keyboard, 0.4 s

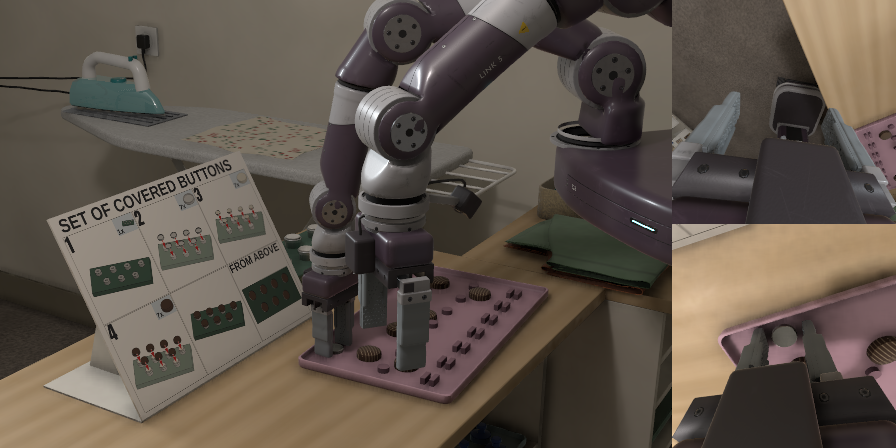R -3 704 1470, 1 100 1, 59 -1 80, 41. L 58 464 985, 0 100 0, -33 0 95, 94. Base. Camera 1503, 0 33 94, 100 0 0

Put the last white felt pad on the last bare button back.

R> x8
